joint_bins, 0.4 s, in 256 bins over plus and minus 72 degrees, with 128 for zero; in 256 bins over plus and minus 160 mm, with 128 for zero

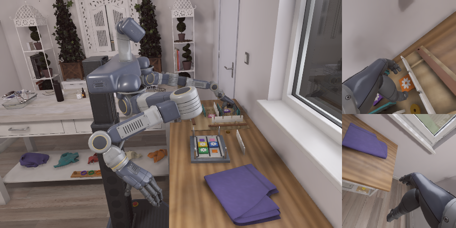R joints 46 101 101 111 -73 -105 -140, 140 -526 200, 0 0 -100, 96 -27 0, 96, tips 15 -12 123, 21 106 124, 4 106 125, -13 107 122, -28 104 102. L joints 53 74 -93 48 83 -40 -5, 649 435 65, 0 0 -100, -100 -1 0, 62, tips 15 -8 124, 24 -85 125, 7 -85 125, -10 -40 66, -21 -39 60. Torso joints 580. Base. Camera 266 -1129 755, -2 92 -40, 100 0 -5

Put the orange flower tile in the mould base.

128 128 128 128 128 128 128 255 128 128 128 128 128 128 128 128 128 128 128 128 128 128 128 127 126 129 125 129 129 125 164 128 128 128 128 128 128 128 128 128 128 128 128 128 128 128 128 128 128 128
